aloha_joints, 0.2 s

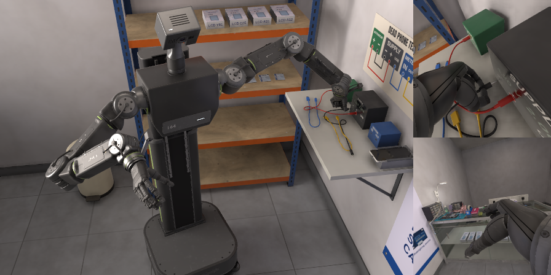R joints 31 57 -15 138 31 -67 98, 517 -205 296, 60 61 -52, 80 -52 30, 81, tips 13 -10 103, 18 89 104, 3 90 105, -11 90 102, -24 88 86. L joints 47 111 -98 72 90 -50 138, 103 794 28, 32 21 -92, 91 -32 24, 1, tips 15 -29 90, 16 -46 92, 6 -38 53, -9 -35 47, -18 -35 43. Torso joints 714. Base. Camera 1234 -362 1026, -74 29 -60, 39 92 -4
[0.823, 1.940, -1.709, 1.255, 1.567, -0.881, 2.415, 0.01, 0.015, -0.029, 0.090, 0.016, -0.046, 0.092, 0.006, -0.038, 0.053, -0.009, -0.035, 0.047, -0.018, -0.035, 0.043, 0.539, 0.995, -0.255, 2.402, 0.546, -1.161, 1.714, 1.00, 0.013, -0.010, 0.103, 0.018, 0.089, 0.104, 0.003, 0.090, 0.105, -0.011, 0.090, 0.102, -0.024, 0.088, 0.086, 0.714, 0.000, 0.000, 0.000]

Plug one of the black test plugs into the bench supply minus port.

[0.828, 1.919, -1.709, 1.212, 1.578, -0.882, 2.402, 0.00, 0.016, -0.039, 0.085, 0.018, -0.037, 0.086, 0.006, -0.038, 0.053, -0.009, -0.036, 0.047, -0.018, -0.034, 0.044, 0.538, 0.995, -0.254, 2.402, 0.546, -1.161, 1.714, 1.00, 0.013, -0.010, 0.103, 0.018, 0.089, 0.104, 0.003, 0.090, 0.105, -0.011, 0.090, 0.102, -0.024, 0.088, 0.086, 0.714, 0.000, 0.000, 0.000]
